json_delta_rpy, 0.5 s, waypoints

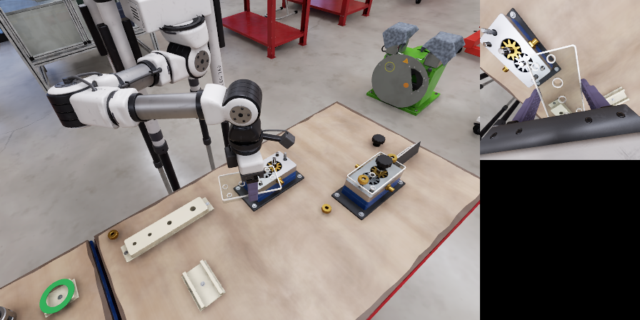R 650 -81 124, 0 0 -100, 91 -40 -1, 76. Base. Camera 988 -297 615, -60 35 -72, 57 82 -7

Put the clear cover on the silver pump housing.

{"arm": {"position": {"x": -42.9, "y": 95.0, "z": 2.8}, "rotation": {"roll": 0.3, "pitch": 0.1, "yaw": 24.4}, "grip": 0.60}, "base": {"forward": 0.1, "left": 0.0, "turn_left": 0.0}}
